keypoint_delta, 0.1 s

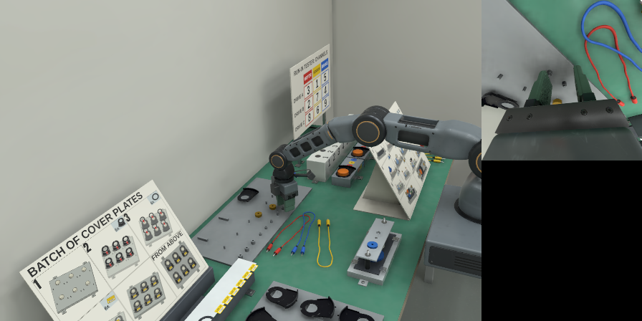R 72 837 1327, 0 100 0, 43 0 -90, 40. Base. Camera 878, -5 44 90, 99 11 0

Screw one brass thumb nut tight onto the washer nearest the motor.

R500500500 B511500500
